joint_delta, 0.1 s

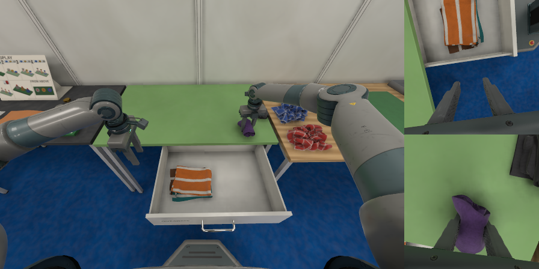R joints 85 24 -115 54 103 -65 23, 762 -267 814, 0 0 -100, 10 -100 0, 43. L joints 66 54 -67 128 80 -101 -18, 475 264 953, 1 0 -100, -100 -2 -1, 51. Torso joints 743. Base. Head 0 48. Camera 135 1 1466, 67 0 -75, 0 -100 0

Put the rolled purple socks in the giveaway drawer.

R500499500499500499499503 B500500500
